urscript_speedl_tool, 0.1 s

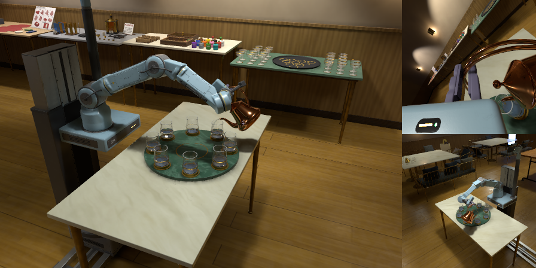R 140 529 1456, 27 2 96, 75 63 -22, 11. Base. Camera 827, 0 47 88, 100 0 0

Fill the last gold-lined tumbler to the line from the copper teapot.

speedl(in_tool([0.036, 0.076, -0.018, 0.06, 0.06, 0.65]), a=5)
rq_move(255)
set_base([0.000, 0.000, 0.00])
